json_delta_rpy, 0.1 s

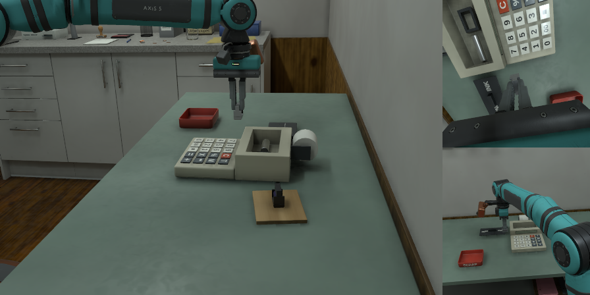R 787 259 109, 0 -1 -100, -100 4 0, 9. Camera 903 -825 412, -14 92 -36, 99 13 -3

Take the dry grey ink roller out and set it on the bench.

{"arm": {"position": {"x": -1.3, "y": 1.9, "z": -16.9}, "grip": 0.00}}
